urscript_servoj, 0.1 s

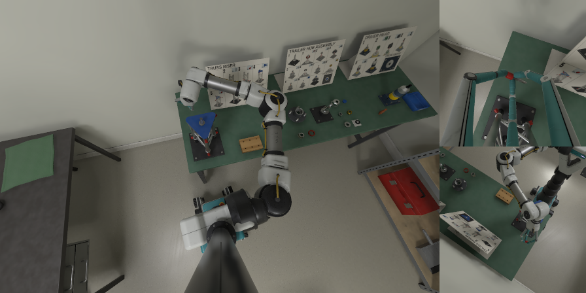R joints 94 29 -86 87 -111 75 -16, 691 -24 1023, 48 9 -87, -20 -95 -22, 13, tips 0 -21 200, 8 4 200, -9 4 201. Torso joints 366. Base. Camera 57 -25 1865, 34 -11 -93, -31 -95 0
servoj([1.6342, 0.5122, -1.4945, 1.5128, -1.9297, 1.3142, -0.2737])
rq_move(235)
set_thumb([0.000, -0.021, 0.200])
set_index([0.008, 0.004, 0.200])
set_middle([-0.009, 0.004, 0.201])
set_torso([0.366])
set_base([0.000, 0.000, 0.0000])

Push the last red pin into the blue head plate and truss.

servoj([1.6828, 0.3336, -1.4574, 1.3340, -1.7647, 1.5246, -0.1649])
rq_move(255)
set_thumb([0.000, -0.016, 0.199])
set_index([0.001, 0.001, 0.197])
set_middle([-0.001, 0.000, 0.198])
set_base([0.000, 0.000, 0.0001])
